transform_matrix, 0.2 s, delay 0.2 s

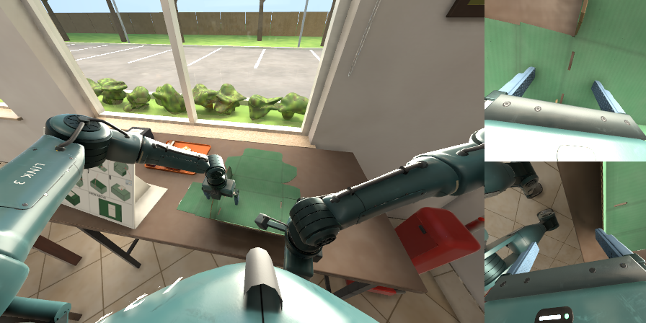R 256 -99 110, 1 0 -100, 99 -17 1, 110. L 493 121 16, 13 -2 -99, -15 -99 0, 110. Base. Head 5 42. Camera 109 7 571, 74 6 -67, 8 -100 0
right matrix: 0.165 0.986 0.013 0.256 0.986 -0.165 0.002 -0.099 0.004 0.012 -1.000 0.110; gripper: 0.110
left matrix: 0.980 -0.152 0.132 0.493 -0.151 -0.988 -0.022 0.121 0.134 0.001 -0.991 0.016; gripper: 0.110
base: 0.000 0.000 0.000
head: 0.085 0.733

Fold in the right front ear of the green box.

right matrix: 0.160 0.987 0.010 0.261 0.987 -0.160 0.002 -0.103 0.004 0.010 -1.000 0.080
left matrix: 0.979 -0.155 0.129 0.490 -0.152 -0.988 -0.029 0.123 0.132 0.008 -0.991 -0.002
